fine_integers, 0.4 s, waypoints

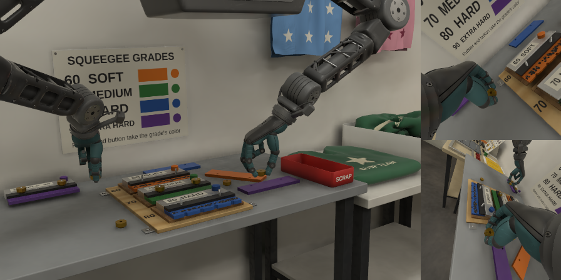R 35 -137 927, -1 0 -100, 55 84 0, 17, tips 15 31 124, 24 63 125, 7 62 125, -11 43 56. L 289 196 924, 0 0 -100, -94 33 0, 18, tips 15 -31 124, 23 -63 125, 6 -63 125, -10 -43 56. Base. Camera -773 578 1236, 80 -56 -21, -58 -82 -3
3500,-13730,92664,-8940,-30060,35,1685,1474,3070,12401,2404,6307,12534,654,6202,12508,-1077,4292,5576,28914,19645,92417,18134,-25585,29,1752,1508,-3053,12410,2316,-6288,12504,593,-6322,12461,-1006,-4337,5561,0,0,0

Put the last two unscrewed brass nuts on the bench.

3469,-14789,88479,-11918,-29123,-37,181,1646,4072,12117,2275,5607,12333,646,5860,12382,-1080,4295,5569,28885,20142,87508,19326,-24797,79,300,1543,-4050,12109,2234,-5820,12379,593,-5845,12288,-1005,-4345,5563,-7,-4,-1
